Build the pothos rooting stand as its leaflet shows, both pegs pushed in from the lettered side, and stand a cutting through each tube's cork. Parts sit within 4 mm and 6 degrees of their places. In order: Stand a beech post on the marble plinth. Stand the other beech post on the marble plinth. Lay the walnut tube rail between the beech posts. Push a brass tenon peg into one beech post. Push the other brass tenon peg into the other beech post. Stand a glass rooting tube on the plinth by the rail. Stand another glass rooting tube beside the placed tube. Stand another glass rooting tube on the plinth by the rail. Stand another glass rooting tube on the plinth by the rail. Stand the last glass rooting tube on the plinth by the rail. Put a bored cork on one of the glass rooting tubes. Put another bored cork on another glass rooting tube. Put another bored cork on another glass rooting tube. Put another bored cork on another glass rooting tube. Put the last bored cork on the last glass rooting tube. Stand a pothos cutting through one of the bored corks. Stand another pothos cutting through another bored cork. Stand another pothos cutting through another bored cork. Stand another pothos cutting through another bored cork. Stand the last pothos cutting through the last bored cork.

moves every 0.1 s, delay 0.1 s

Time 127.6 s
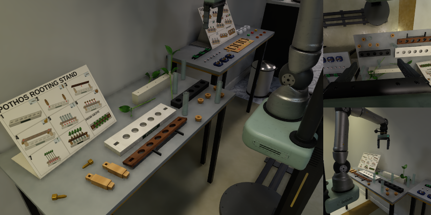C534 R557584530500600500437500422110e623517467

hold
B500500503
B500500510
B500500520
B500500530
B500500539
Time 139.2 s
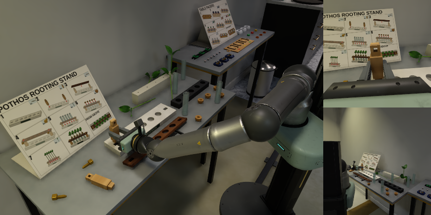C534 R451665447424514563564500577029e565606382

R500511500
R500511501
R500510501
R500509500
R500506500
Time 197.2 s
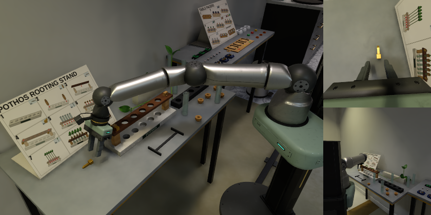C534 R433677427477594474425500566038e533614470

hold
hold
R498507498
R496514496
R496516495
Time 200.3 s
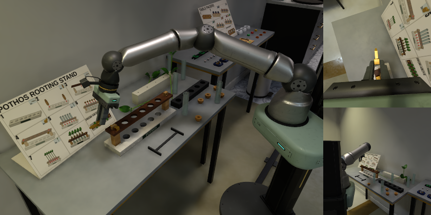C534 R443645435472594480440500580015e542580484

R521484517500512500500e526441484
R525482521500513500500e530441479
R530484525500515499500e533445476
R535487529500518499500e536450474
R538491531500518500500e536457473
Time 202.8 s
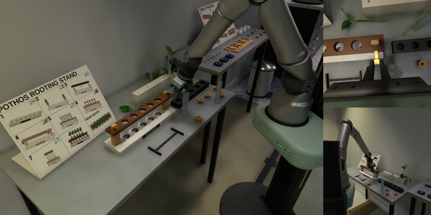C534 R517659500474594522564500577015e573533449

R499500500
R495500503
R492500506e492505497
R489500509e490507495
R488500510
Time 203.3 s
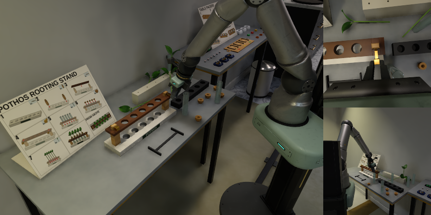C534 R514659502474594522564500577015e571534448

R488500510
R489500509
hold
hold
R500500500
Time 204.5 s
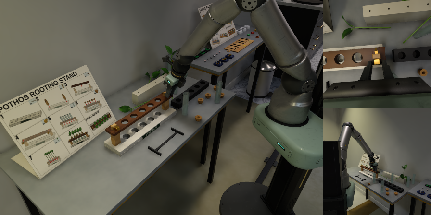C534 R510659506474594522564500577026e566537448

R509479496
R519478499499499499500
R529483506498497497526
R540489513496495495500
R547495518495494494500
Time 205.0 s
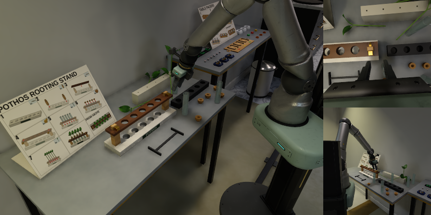C534 R520649507476595519561500579049e576531447

R549499520496494493500
R549501521496494493500
R549501522496494493500
R549502524496494493500
R548503523496494493500
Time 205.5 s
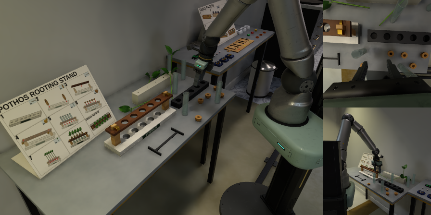C534 R548649518486599509551500586052e585525458

R547502524496494493500
R547502524497494493500
R543502522497495493500
R531504517498496495500
R520505512499498497500
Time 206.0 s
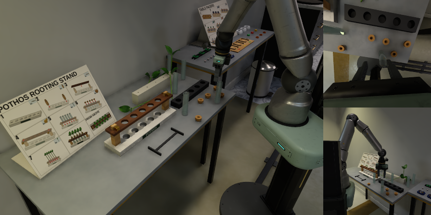C534 R573650531498600501542500591052e587526468

R509503505
hold
R500500500
hold
R500503500
R500514500
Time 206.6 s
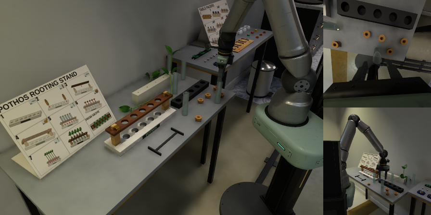C534 R577651533500600500541500591052e585527471

R500524501
R500525501
R500519500
R500510500
hold
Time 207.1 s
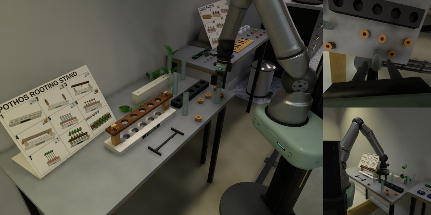C534 R577662533500600500541500591052e580532478

hold
R500499500500499500460
R500500500500499500460
R500500500500500500460
R500500500500500500471
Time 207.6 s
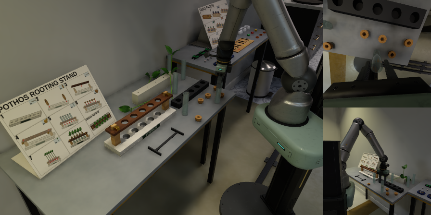C534 R577663533500600500540500592029e579532478

R500498499
R500491499e506495495
R498485496e510491489
R491482486500498500500e511489481
R482482475500495499500e512488474
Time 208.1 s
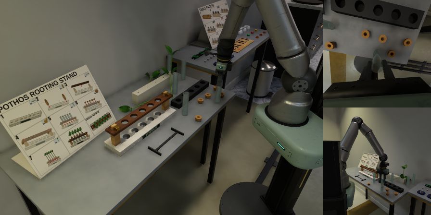C534 R576659532500600500540500592029e582530475

R475483467500491499500e513489471
R469483464500489500500
R465484463500489500500
R464485464500488500500
R463485466499488500500
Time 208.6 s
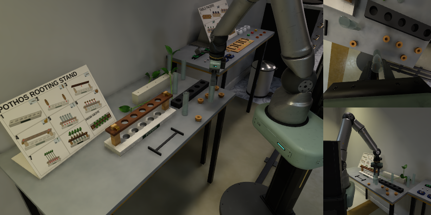C534 R561649515500600501524499597029e589524460

R462485466499489500500
R460487467500489500500
R459487468500488501500
R459487468499489501500
R459488469499489500500
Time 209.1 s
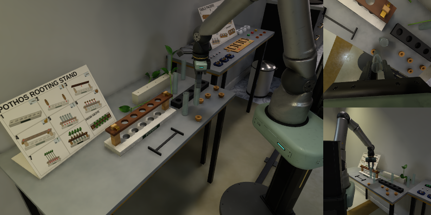C534 R539641496500600501501499600029e590523450

R457489470500488500500
R456490471500489500500
R456490472500489500500
R455490473500489501500
R455491474500489501500
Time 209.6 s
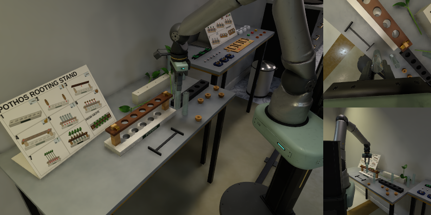C534 R515635479501600501479500598029e582527443

R455492474500488500500
R453494475499488500500
R452495477499489500500
R452496479500489501500
R452498480500488501500
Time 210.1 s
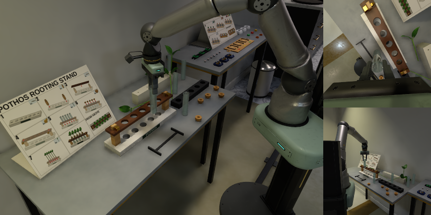C534 R489631465501600500458500591029e568538439

R452501482500488501500
R455505486500490500500
R466507492500494500500
R478508497500497501500
R490505499
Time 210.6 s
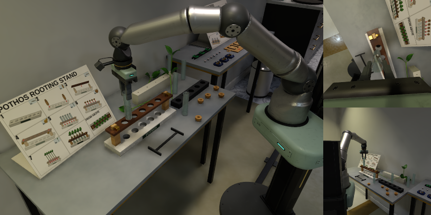C534 R465632457501600501442500581029e551555439

hold
hold
hold
R500504500
R499510500
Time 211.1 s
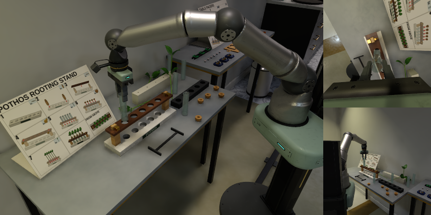C534 R462633457500600501441499581029e549557440

R499514500
R500518500
R501526500
R500534500
R500534501
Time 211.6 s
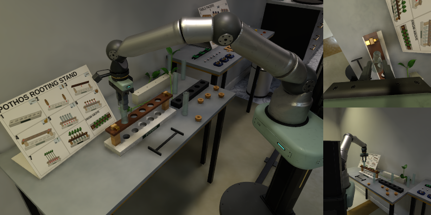C534 R462645456500600501441500581029e547560439

R500529501
R500521500
R500515499
R500511500
R500510500
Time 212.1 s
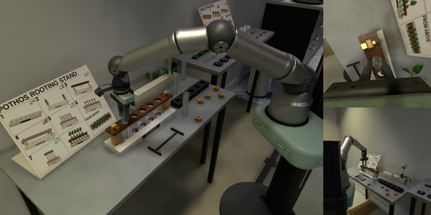C534 R462658457500600501441499581029e544566438

R500507500
hold
hold
R500501500500500500513
hold
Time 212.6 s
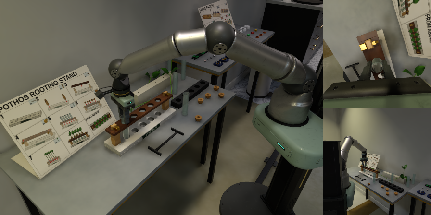C534 R462660457500600501441500581031e544567438

hold
hold
R500494500
R500484500
R500475500
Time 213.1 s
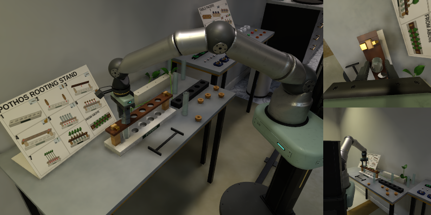C534 R462658457500600501441499581042e544566438

R500468500
R499462500
R500458500
R500456500
R500457500
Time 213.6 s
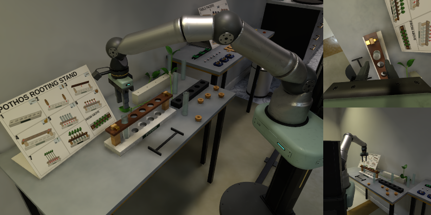C534 R462638457500600501441499581042e548559439

R500465500
R500476500
R500486500
hold
hold
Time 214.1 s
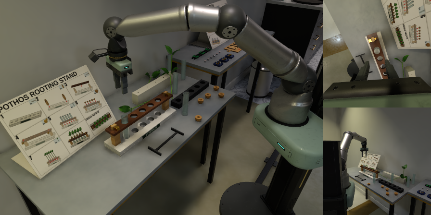C534 R462623457500600501441499581042e550555441

hold
R500500500
hold
B500500495
B500500486
B500500475
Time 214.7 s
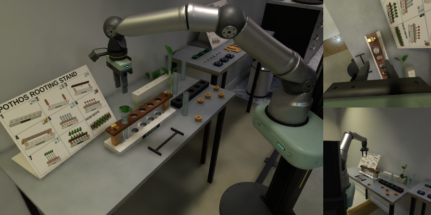C534 R462623458500600501442499581042e550555441

B500500466
B500500457
B500500449
B500500442
B500500436
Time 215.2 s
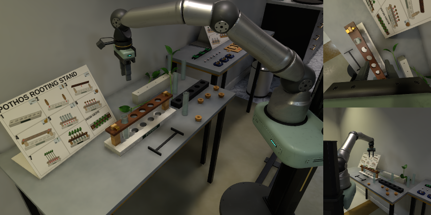C534 R464623487500600501455499590042e549555454

B500500431
B500500427
B500500424
B500500422
B500500422
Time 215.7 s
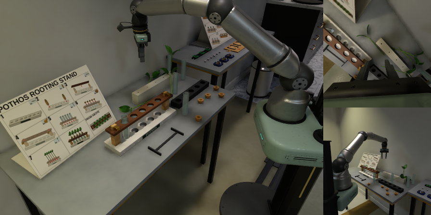C534 R480623533500600500482500598042e551555477

B500500424
B500500426
B500500430
B500500435
B500500441
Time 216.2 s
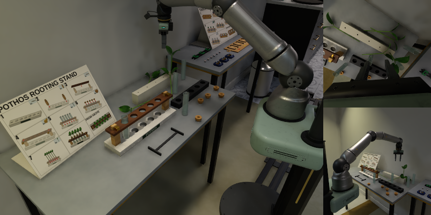C534 R508623575500600500511500599042e561555501

B500500449
B500500457
B500500465
B500500474
B500500484
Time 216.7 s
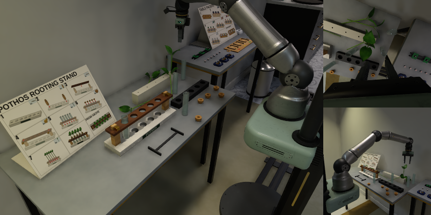C534 R530623595500600500528500596042e571555515

hold
hold
hold
hold
hold
R502502502500497500510
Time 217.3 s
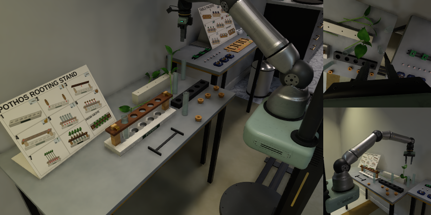C534 R533623597500600500530500595042e573555516

R504505505500494500500
R506516507500490500500
R506528507500487500500
R504535505500486500500
R503536504500485500500
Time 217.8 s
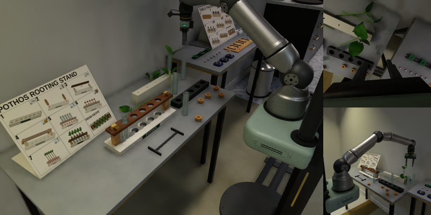C534 R535631600501600500515500599052e573557519

R502536502500486500500
R501533501500487501500
R501526500500491500500
R500518500500495500500
R500509500
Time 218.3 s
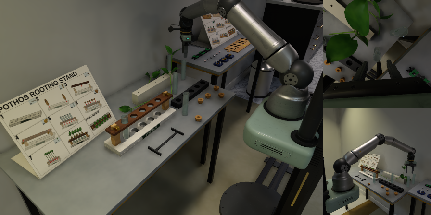C534 R536649601500600500491500600052e572563523

hold
hold
hold
R500507500
R499515501
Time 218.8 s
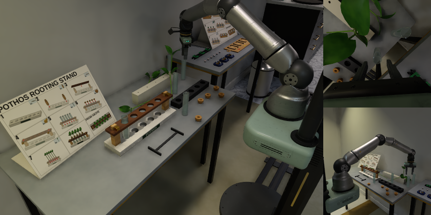C534 R536652601500600500489500599052e572563523

R499520501
R500521500
R500517500
R500511500
R500505500
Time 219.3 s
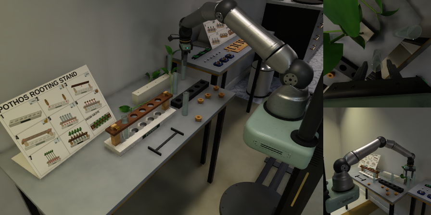C534 R536662601500600500489500599052e570568525

hold
hold
R500500500500500500460
R500500500500500500460
R500500500500500500460
R500500500500500500471
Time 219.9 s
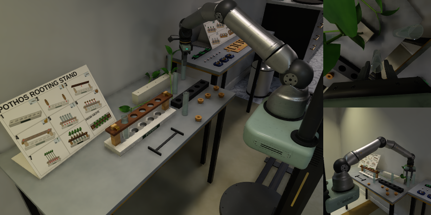C534 R536663601500600500489500599029e570568525

R500498500
R500491500
R500481499
R500473498
R502470494500499500500
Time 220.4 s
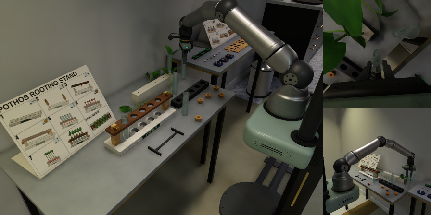C534 R536658601500600500489500599029e571566524

R505475480500497500500
R509483465500495500500
R508488455500493500500
R507490451499493499500
R502490449499492499500
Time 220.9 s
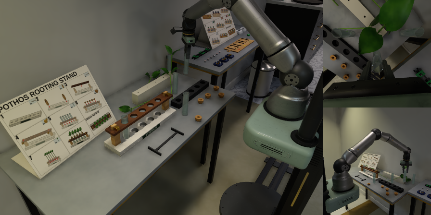C534 R539647587499600501482499598029e574550512

R497490449500492500500
R492489450500492500500
R489487451499492499500
R486487452499492499500
R484487453500492500500
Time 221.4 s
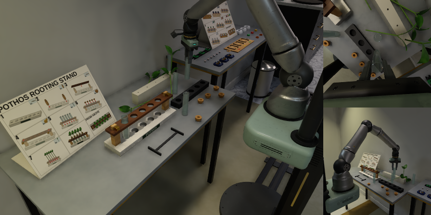C534 R536640559500600500467499594029e580535494

R483487452500492500500
R483486452499492500500
R482486453499492500500
R481486454500492500500
R480486454500491500500
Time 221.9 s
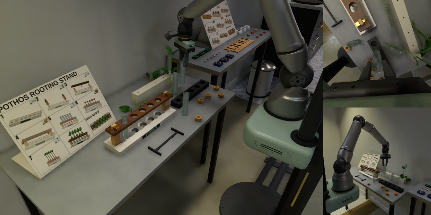C534 R527633532500600500452500588029e585528480

R480486455500491500500
R478488456500491500500
R475491456499490500500
R471496457499489499500
R468499459500489500500
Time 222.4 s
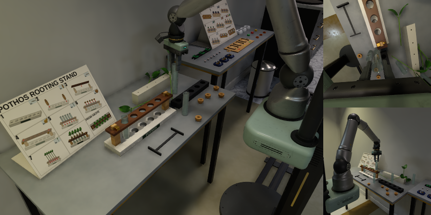C534 R515626507500600500437500578029e586526471

R466501460500489500500
R465502462500488500500
R463502464500488500500
R461502466500488501500
R459502468500487501500
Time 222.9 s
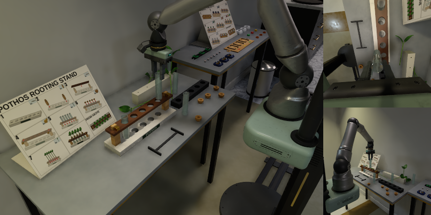C534 R495626485501600501422500562029e575532465

R459503469500488500500
R461506472499489500500
R465509476499490501500
R477513486500493501500
R490514493
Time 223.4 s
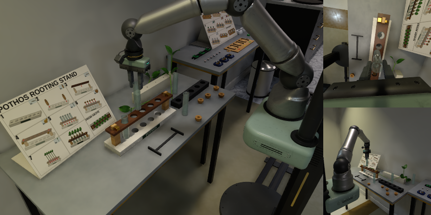C534 R473629469500600500410500543029e559545461

R497509498
hold
hold
hold
R501505501
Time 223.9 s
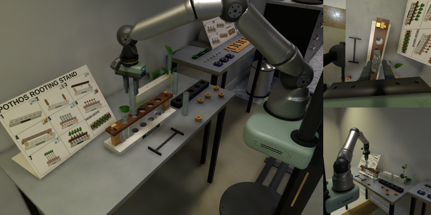C534 R470633467500600500409500541029e557548460

R501510501
R500514500
R500517500
R500527500
R500535500
